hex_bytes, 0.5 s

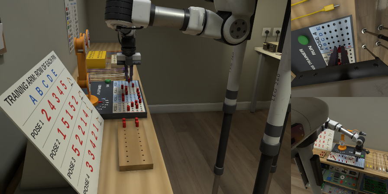R -76 367 1150, 0 100 1, 99 0 11, 10. Camera 430, 0 37 93, 100 -1 0

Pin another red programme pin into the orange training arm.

80580A8DC800800800FFF
